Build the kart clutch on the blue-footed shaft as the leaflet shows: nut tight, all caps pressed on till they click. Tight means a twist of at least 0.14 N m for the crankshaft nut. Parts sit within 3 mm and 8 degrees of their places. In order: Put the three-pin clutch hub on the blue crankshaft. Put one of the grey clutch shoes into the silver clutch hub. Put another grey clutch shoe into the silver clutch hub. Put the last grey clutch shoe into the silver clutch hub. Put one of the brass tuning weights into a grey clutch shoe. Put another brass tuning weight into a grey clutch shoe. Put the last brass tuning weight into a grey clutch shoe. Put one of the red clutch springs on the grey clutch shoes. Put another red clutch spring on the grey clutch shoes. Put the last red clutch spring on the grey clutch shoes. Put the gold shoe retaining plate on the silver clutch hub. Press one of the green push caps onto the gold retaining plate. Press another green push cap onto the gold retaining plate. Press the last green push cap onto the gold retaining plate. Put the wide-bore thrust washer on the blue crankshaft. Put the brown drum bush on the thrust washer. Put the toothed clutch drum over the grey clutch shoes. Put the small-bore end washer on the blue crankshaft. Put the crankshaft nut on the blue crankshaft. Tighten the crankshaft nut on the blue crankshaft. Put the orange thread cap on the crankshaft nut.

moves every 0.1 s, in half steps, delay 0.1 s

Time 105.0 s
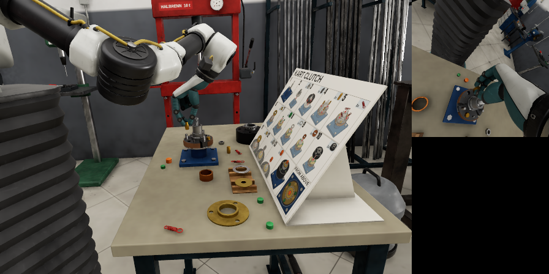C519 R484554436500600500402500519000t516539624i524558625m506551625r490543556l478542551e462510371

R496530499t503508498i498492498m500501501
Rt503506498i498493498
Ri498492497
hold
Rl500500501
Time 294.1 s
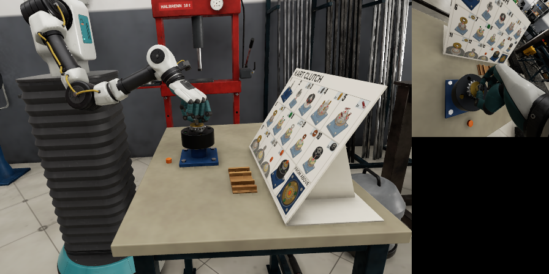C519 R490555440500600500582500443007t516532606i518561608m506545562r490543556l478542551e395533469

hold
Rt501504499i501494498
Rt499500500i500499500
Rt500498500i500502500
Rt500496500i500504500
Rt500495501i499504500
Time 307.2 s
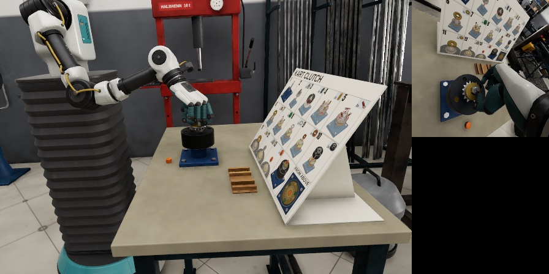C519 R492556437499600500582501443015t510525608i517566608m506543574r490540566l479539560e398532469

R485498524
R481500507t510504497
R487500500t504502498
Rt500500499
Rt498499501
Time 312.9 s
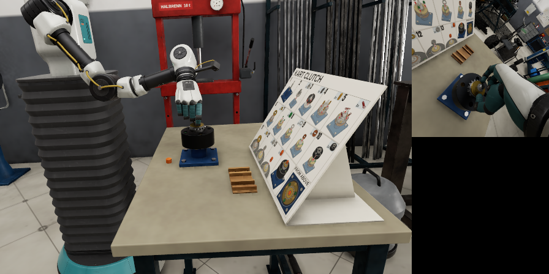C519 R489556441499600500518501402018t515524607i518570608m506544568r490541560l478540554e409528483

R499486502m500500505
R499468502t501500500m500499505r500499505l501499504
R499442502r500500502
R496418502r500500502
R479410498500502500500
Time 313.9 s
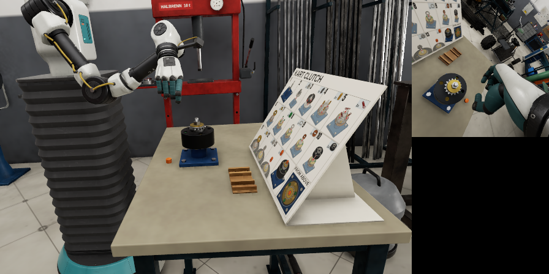C519 R471543437500600500516500401017t517524607i517570608m506543574r490540566l479539560e400532475

R464596496
R479604498
R483602499
R483602499
R484590500
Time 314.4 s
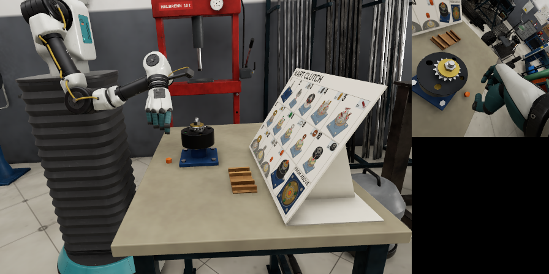C519 R467565436499600500516500401017t517524607i517570608m506543574r490540566l479539560e387539475

R489572501
R493544502
hold
R499502502
hold
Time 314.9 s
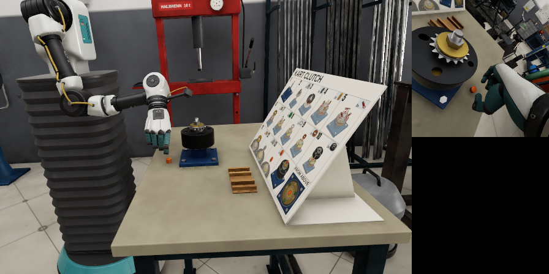C519 R465576436499600500516500401017t517524607i517570608m506543574r490540566l479539560e383541476

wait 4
R502496501
hold
hold
hold
R499514502t500501500i500499500
R497528500
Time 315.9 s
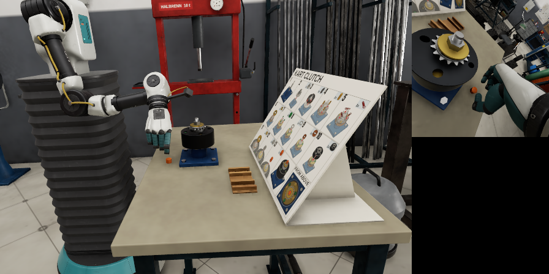C519 R466576436500600500516500401017t517525607i517569608m506543574r490540566l479539560e383541476

R497536500
R499530502
R499526502
R499522502
R499514502
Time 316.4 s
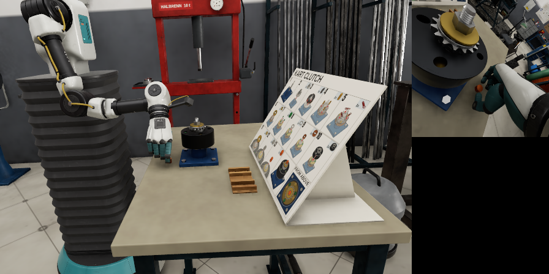C519 R465585436499600500516500401016t517525607i517569608m506543574r490540566l479539560e383541477

hold
hold
hold
Rt501504500i501495500
hold
Ri500495500
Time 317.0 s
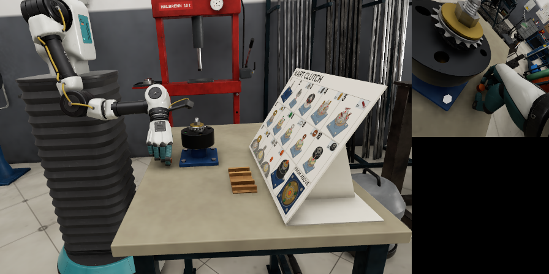C519 R465585436499600500516500401011t518528607i518565608m506543574r490540566l479539560e382541478

Rt500502500i500495500
Rt500502500i501495500
Rt500502500i501495500
Rt500500499i500499499
Rt501505497i501494496m500500499r500500498l500500499
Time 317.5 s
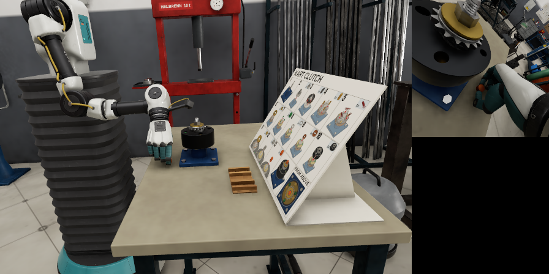C519 R465585436499600500516500401007t518530607i518560608m506543574r490540566l479539560e382541478

Rt501512494i502489493m500500497r500500497l501500497
Rt502516492i503485491
Ri503486492m500500497r500500497l501501497
Rt502516492i503484491m500500497r500500497
Rm500500497l501500498
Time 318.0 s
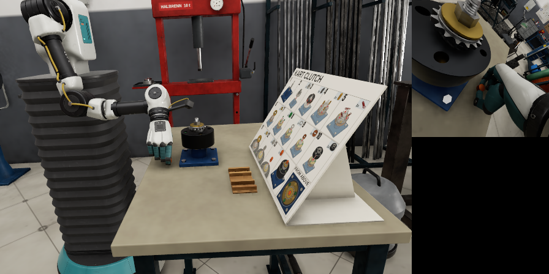C519 R465585436499600500516500401004t517532606i518560608m506543569r490540561l479540555e382541478

Rm500500497r500500497l500500498
R499486502
R499466502i503483490m500500497r500501497l500500498
R502442501
R507418504501502498500m500500497r500501498l500501498
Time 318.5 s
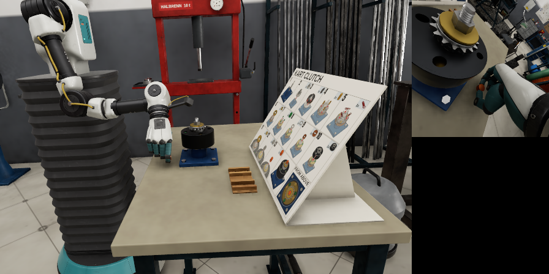C519 R465580436499600500516500401004t517532607i518559608m506543565r490541558l479540553e383541477

R512400505
R518386507500504500500
R520380507m500502499r500501499l500501499
R522376508499504502500
R536390510500506500500
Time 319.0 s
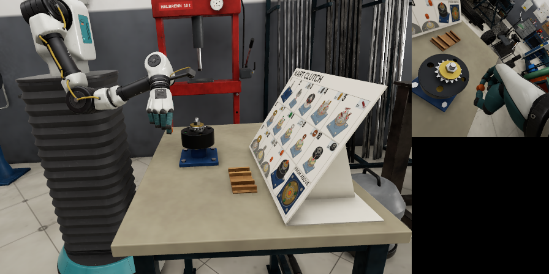C519 R470552437500600500513500401005t517532607i518559608m506545563r490542556l478541551e393537475

R561420518500510500500
R583456523502514501500
R589488525500516503500
R573512519500512500500
R544526513498508499500
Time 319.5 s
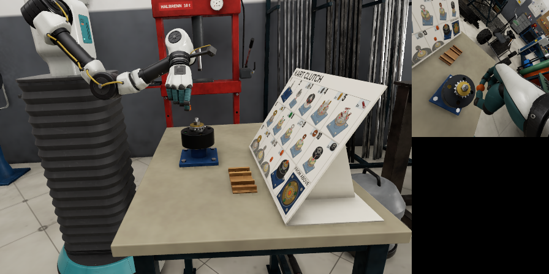C519 R487546441499600501503501400005t517532607i518559608m506545563r490542556l478541551e413525483

R516524506
R502512501
R499500502
hold
hold
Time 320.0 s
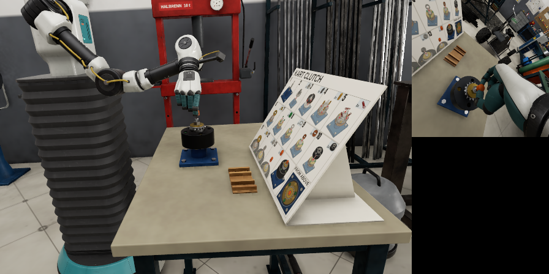C519 R490549441499600500502500400005t517532607i518559608m506545563r490542556l478541551e414524484

R497502500
R496508499
R496512499
R497510500
hold
hold
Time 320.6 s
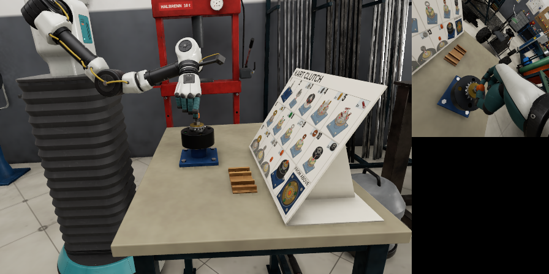C519 R490552441500600500502500400005t517532607i518559608m506545563r490542556l478541551e413525484

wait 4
R497498503
hold
hold
R497496503
hold
hold
R497504503
R497510503
R497514503
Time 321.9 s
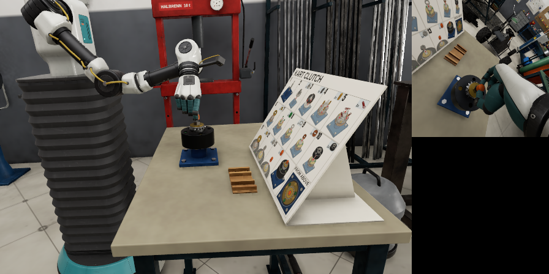C519 R489553441500600500502500400005t517532607i518559608m506545563r490542556l478541551e413525484

R497510503
R497514503
R497516503
R496516505
R496514505
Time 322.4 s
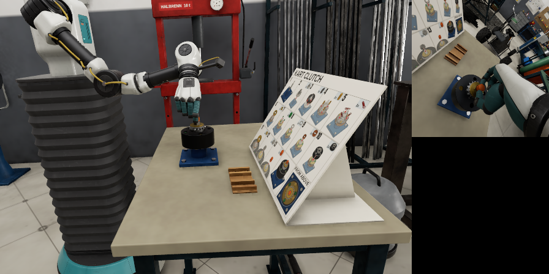C519 R489554441501600500502500400005t517533606i518560608m506545563r490542556l478541551e413525484

R497508503
R497502503
R496498505
R496494505
R496492505
R496490505
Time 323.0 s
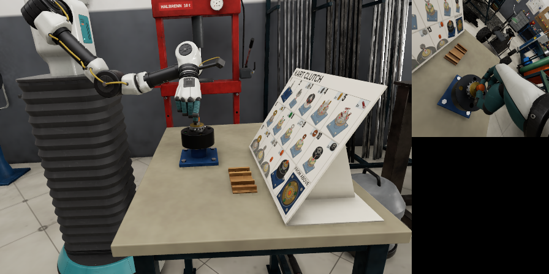C519 R489554441499600500502500400005t517532606i518559608m506545563r490542556l478541551e413525484

Rt503516491r499501499
hold
hold
Rt502508496i502491495
Rt499500500i500499500
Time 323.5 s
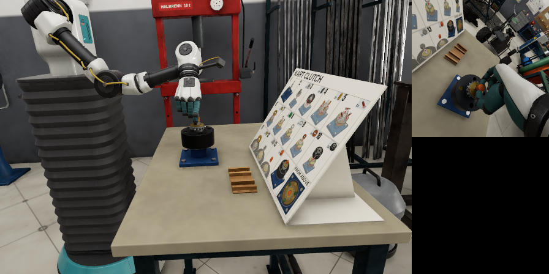C519 R489554441499600500502500400005t518533607i518559608m506545563r489543556l478541551e413526484

Rt500498500i500502500r501500500
Rt499495500i499504500
Rt499490500i499511499m500499503r500498502l500499501
Rt499489501i498515498m500499506r500497504l501498505
Rt499492501i499511499r500498506l500499504
